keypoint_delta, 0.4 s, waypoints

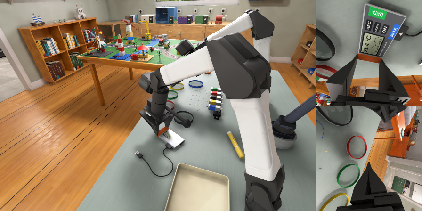R 64 371 700, -70 63 -33, -56 -78 -29, 0. L 4 461 475, -15 97 17, -72 1 -69, 60. Camera 478, -2 58 82, 100 3 0

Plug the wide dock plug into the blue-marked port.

R500500500 L488500465512499541526499482
